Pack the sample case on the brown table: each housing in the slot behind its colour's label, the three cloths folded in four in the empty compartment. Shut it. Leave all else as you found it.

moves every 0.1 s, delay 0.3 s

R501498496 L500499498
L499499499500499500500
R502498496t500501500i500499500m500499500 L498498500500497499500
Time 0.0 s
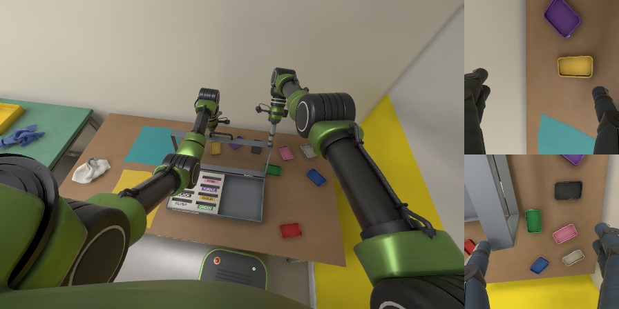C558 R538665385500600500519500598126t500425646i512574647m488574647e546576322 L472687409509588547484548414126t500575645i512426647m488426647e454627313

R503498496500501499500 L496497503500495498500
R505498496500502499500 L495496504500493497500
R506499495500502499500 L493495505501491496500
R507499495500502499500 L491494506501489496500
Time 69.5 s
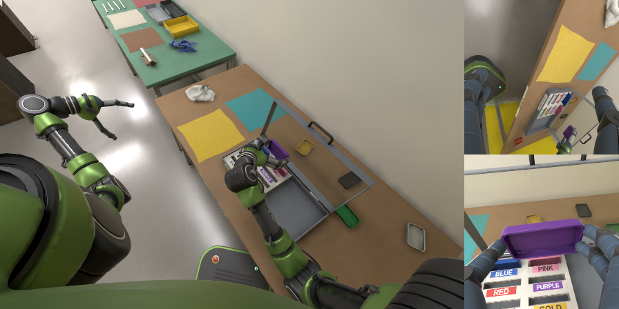C558 R535646345578544544551497414091t500446646i512558646m488551646e546650238 L382639376550584522553451569126t500575645i512426647m488426647e401630294

R501524499e499525501 L501524498e499525501
R501524499e499525501 L501523498e499525501
R501524498e499525501 L501524498e499525501
R500524498e499525501 L501524499e499525501
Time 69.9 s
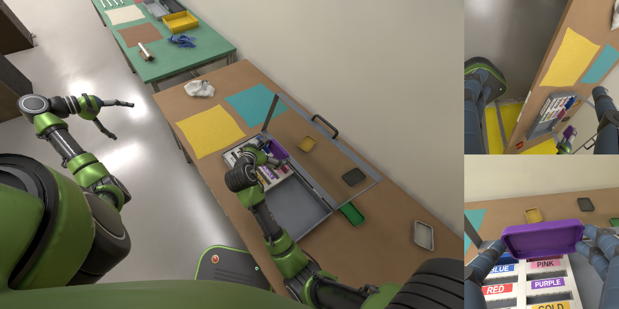C558 R535647346578544544551497414091t500446646i512558646m488551646e546650238 L382639376550584522553451569126t500575645i512426647m488426647e401630294

R500523498e499525501 L501522499e499524501
R501519499e498525503 L501518499e498523502
R501513499e498519503 L500512499e498518502
R501507499 L500507499
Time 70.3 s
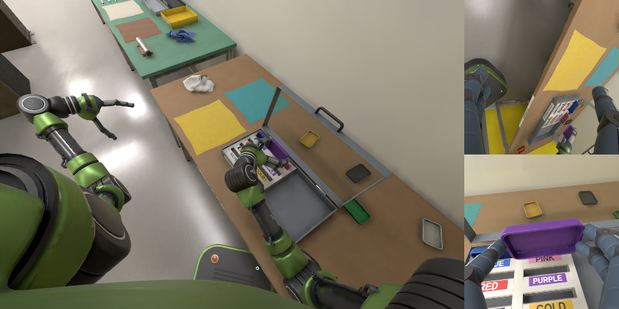C558 R535646345578544544551497414091t500446646i512558646m488551646e546650238 L382639376550584522553451569126t500575645i512426647m488426647e401630294

hold
L501500498
hold
hold
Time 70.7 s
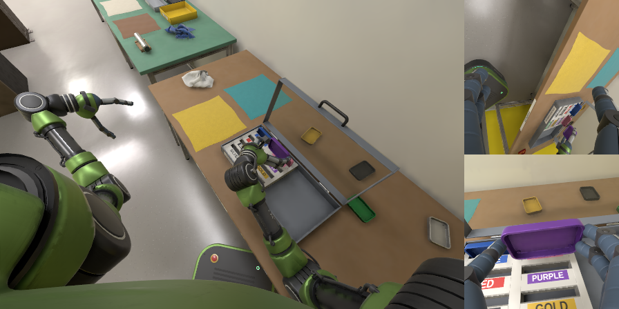C558 R535645345578545544551497414091t500446646i512558646m488551646e546651239 L382637376550584522553451569126t500575645i512426647m488426647e401630294

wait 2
R501502498501500499500
R500504498503500498500
R500506497504500497500
R500506497504500497500
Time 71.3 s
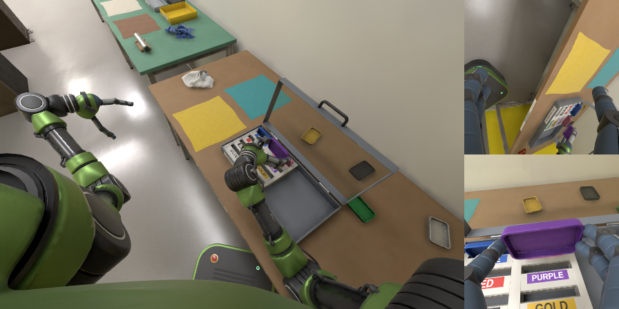C558 R535645345578544544551497414091t500446646i512558646m488551646e546651239 L382637376550584522553451569126t500575645i512426647m488426647e401630294

R500506497 L501499499
R500507498
R501506499
R501506499
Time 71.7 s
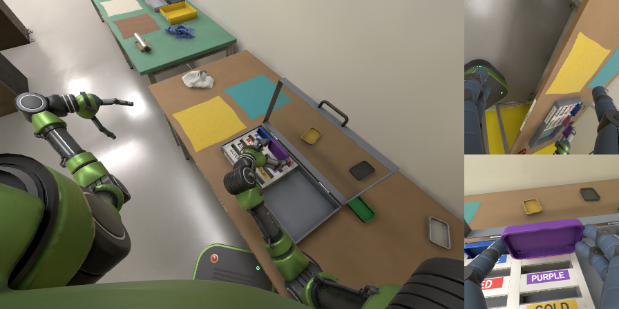C558 R535647345579540546550499414091t500446646i512558646m488551646e547651237 L382637376550584522553451569126t500575645i512426647m488426647e401630294

R501506499
R501507498
R501507499
R501506499
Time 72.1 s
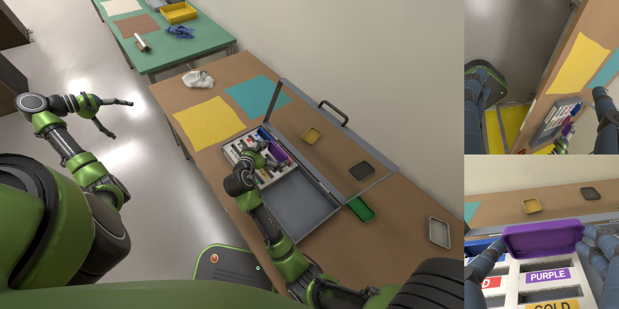C558 R535649345580539546550499414091t500446646i512558646m488551646e547652236 L382637376550584522553451569126t500575645i512426647m488426647e401630294

R501506499
R501506499
R501506499
R501506499
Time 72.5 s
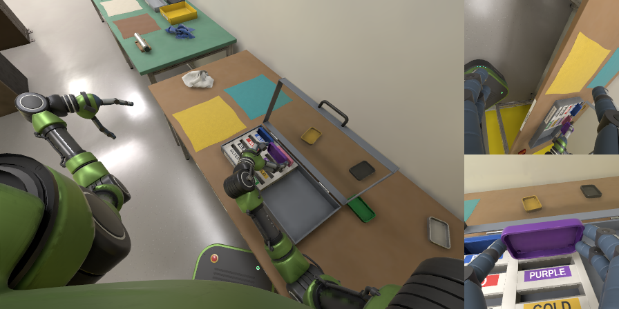C558 R535652345580539546550499414091t500446646i512558646m488551646e548652236 L382637376550584522553451569126t500575645i512426647m488426647e401630294

R500506498
R500506498
R500506499
R501506499
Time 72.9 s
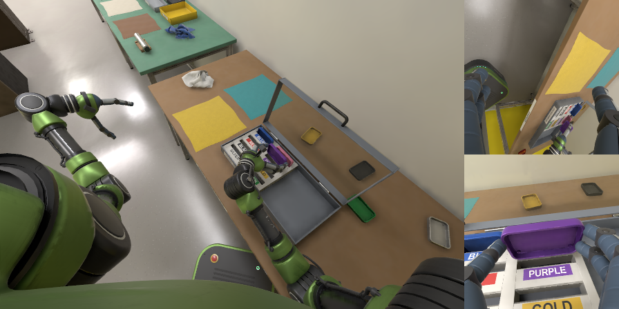C558 R535654345580539546550499414091t500446646i512558646m488551646e548652235 L382637376550584522553451569126t500575645i512426647m488426647e401630294

R501506499
R501506499
R501506499
R501506499
